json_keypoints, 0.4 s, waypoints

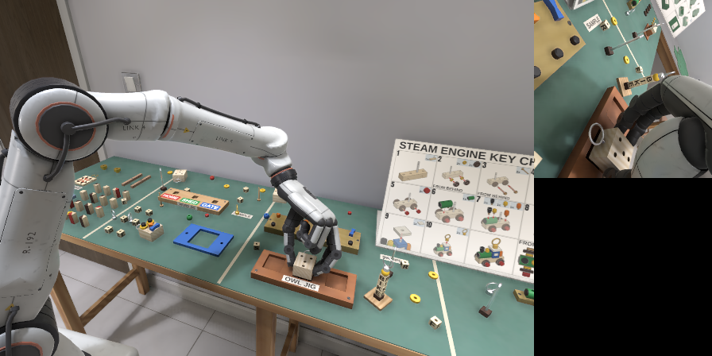R 390 -437 51, -44 6 -90, -15 -99 1, 40, tips 21 36 177, 34 98 177, 9 98 177, -15 61 79, -31 59 72. Camera -124 -455 530, 87 19 -45, 23 -97 2
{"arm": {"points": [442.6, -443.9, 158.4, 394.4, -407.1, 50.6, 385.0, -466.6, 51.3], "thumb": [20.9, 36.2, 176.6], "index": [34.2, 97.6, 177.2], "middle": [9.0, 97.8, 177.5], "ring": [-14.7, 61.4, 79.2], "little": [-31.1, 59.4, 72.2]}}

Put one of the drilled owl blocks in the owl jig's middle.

{"arm": {"points": [442.0, -442.7, 161.8, 393.1, -415.1, 53.4, 386.2, -459.7, 54.5], "thumb": [21.4, 52.3, 172.8], "index": [33.3, 91.9, 176.7], "middle": [8.2, 88.8, 175.5], "ring": [-15.1, 61.9, 78.7], "little": [-30.4, 59.3, 72.2]}}
